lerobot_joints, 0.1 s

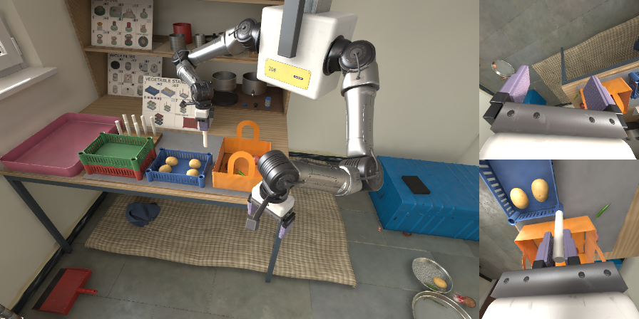R joints 38 61 -68 136 55 -90 -56, 311 -249 228, 1 0 -100, -81 -59 0, 17. L joints 39 31 -26 93 45 -115 27, 551 302 288, 0 0 -100, 0 -100 0, 94. Torso joints 480. Base. Camera 903 498 813, -58 -51 -63, -68 73 4
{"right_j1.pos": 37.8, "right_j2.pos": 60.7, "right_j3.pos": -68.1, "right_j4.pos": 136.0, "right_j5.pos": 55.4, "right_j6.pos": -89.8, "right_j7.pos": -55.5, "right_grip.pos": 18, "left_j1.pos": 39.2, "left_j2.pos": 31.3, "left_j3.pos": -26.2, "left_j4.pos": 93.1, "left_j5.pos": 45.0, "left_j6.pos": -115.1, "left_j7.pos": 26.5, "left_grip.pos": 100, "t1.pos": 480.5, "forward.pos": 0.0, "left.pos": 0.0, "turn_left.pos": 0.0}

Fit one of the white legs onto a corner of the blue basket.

{"right_j1.pos": 35.9, "right_j2.pos": 57.9, "right_j3.pos": -70.0, "right_j4.pos": 134.7, "right_j5.pos": 51.6, "right_j6.pos": -89.5, "right_j7.pos": -54.1, "right_grip.pos": 10, "left_j1.pos": 39.1, "left_j2.pos": 31.2, "left_j3.pos": -26.2, "left_j4.pos": 93.1, "left_j5.pos": 45.0, "left_j6.pos": -115.0, "left_j7.pos": 26.6, "left_grip.pos": 100, "t1.pos": 480.6, "forward.pos": 0.0, "left.pos": 0.0, "turn_left.pos": 0.0}
